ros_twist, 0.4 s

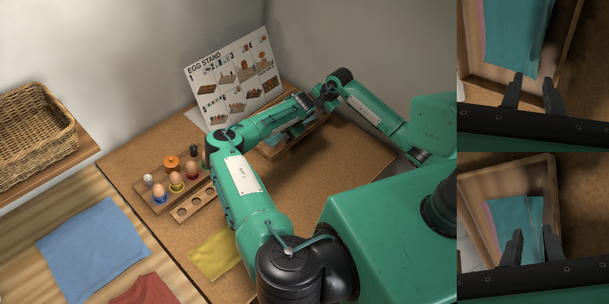R 742 -240 78, 27 13 -95, -88 -37 -30, 30. L 673 -64 73, 26 13 -96, -89 -36 -29, 30. Base. Camera -76 412 1070, 58 -21 -79, -33 -94 1

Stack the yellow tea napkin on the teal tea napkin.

right_twist: {linear: {x: -0.037, y: 0.025, z: 0.002}, angular: {x: -0.01, y: 0.00, z: 0.00}}
right_gripper: {position: 0.030}
left_twist: {linear: {x: -0.038, y: 0.028, z: 0.001}, angular: {x: -0.01, y: 0.02, z: 0.00}}
left_gripper: {position: 0.030}
cmd_vel: {linear: {x: 0.000, y: 0.000}, angular: {z: 0.000}}
